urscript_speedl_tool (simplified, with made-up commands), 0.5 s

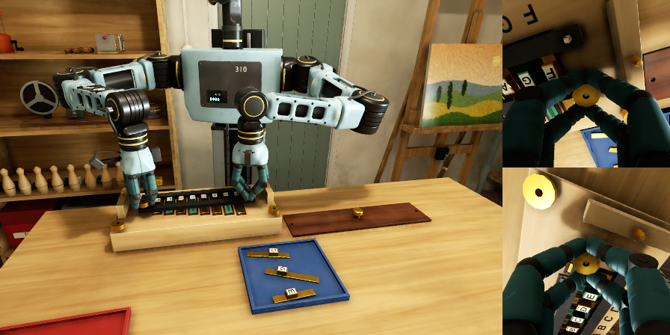R -251 360 624, 0 100 0, -53 0 85, 0, tips 19 -6 130, 19 6 130, -19 6 130, -19 -6 130. L 0 360 672, 0 100 0, 99 0 -12, 0, tips 19 7 131, 19 -7 131, -19 -5 130, -19 4 129. Base. Camera 442, 0 40 92, 100 -1 0

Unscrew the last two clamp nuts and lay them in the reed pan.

right: speedl(in_tool([-0.001, 0.000, 0.000, 0.01, 0.01, 2.20]), a=5)
right: rq_move(222)
right: set_thumb([0.001, -0.012, 0.002])
right: set_index([0.000, 0.019, 0.004])
right: set_middle([0.000, 0.019, 0.005])
right: set_ring([0.000, -0.019, 0.004])
left: speedl(in_tool([0.001, 0.000, 0.000, 0.00, 0.00, 2.20]), a=5)
left: rq_move(225)
left: set_thumb([0.000, 0.005, 0.000])
left: set_index([0.000, -0.006, -0.001])
left: set_middle([0.000, -0.006, -0.001])
left: set_ring([0.000, 0.007, 0.000])
set_base([0.000, 0.000, 0.000])
